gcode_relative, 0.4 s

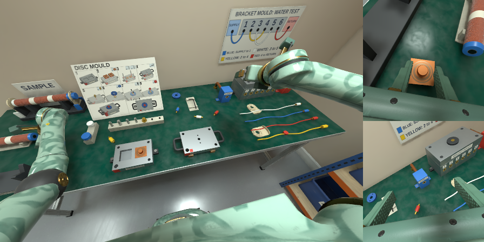R 529 -389 292, 76 -31 -56, -39 -92 -1, 110. L 537 561 44, -13 68 -72, 98 18 -1, 40. Base. Head -12 51. Camera 151 -16 560, 62 -13 -78, -21 -98 0

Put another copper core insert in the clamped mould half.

T2 G91 G1 X-0.6 Y4.9 Z-12.0
